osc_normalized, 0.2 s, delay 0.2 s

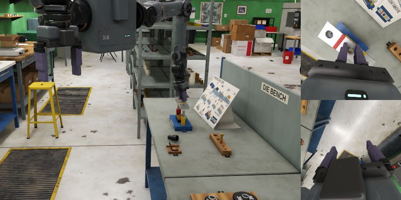R 353 -498 561, 0 0 -100, 0 -100 0, 94. L 63 636 179, 7 26 -96, 96 -28 0, 24. Base. Camera 1008 -969 730, -58 76 -29, 79 61 3

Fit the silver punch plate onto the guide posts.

[0.000, 0.000, 0.000, 0.000, 0.000, 0.000, -1.00, 0.000, 0.000, 0.000, 0.000, 0.000, 0.000, 0.99, 0.000, 0.000, 0.000]
